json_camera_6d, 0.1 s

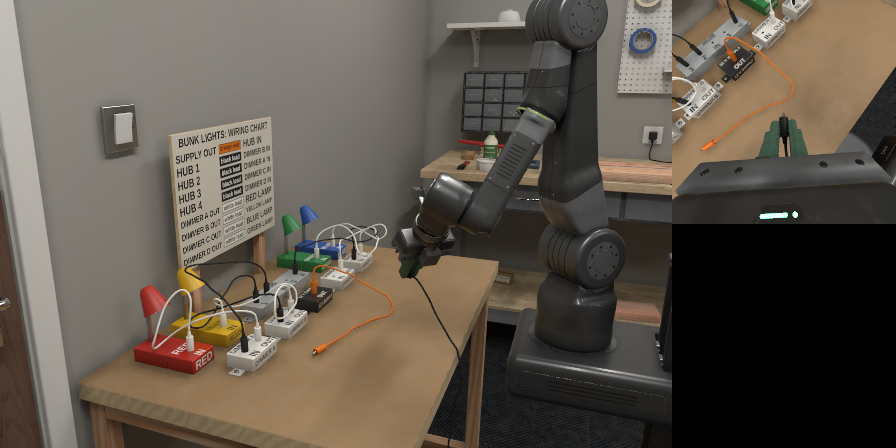R 151 97 1225, -21 64 74, 93 -10 35, 12. Base. Camera 567, -1 -96 -27
{"arm": {"position": [0.151, 0.097, 1.225], "rotation": [-0.297, -0.762, 0.575, 0.931, -0.098, 0.352], "gripper": 0.012}, "base": [0.000, 0.000, 0.000]}

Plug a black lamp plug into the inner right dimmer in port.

{"arm": {"position": [0.157, 0.073, 1.178], "rotation": [-0.321, -0.712, 0.624, 0.928, -0.105, 0.357], "gripper": 0.000}, "base": [0.000, 0.000, 0.000]}
